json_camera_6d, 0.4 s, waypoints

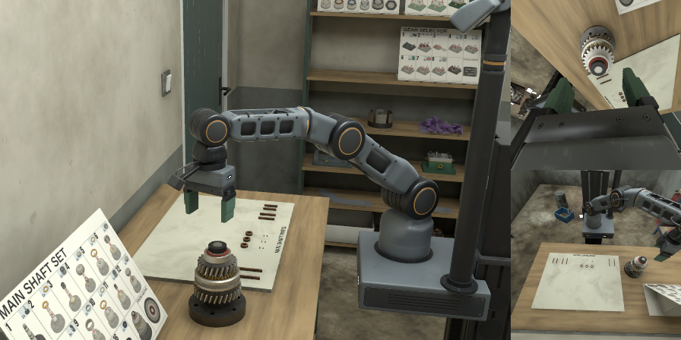R -100 88 1290, -2 94 34, -89 -17 43, 79. Base. Camera 793, 2 -94 -34
{"arm": {"position": [-0.100, 0.088, 1.290], "rotation": [-0.459, 0.288, -0.840, -0.888, -0.175, 0.425], "gripper": 0.079}, "base": [0.000, 0.000, 0.000]}

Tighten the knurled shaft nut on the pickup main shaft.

{"arm": {"position": [-0.102, 0.093, 1.286], "rotation": [-0.459, 0.289, -0.840, -0.888, -0.173, 0.425], "gripper": 0.094}, "base": [0.000, 0.000, 0.000]}
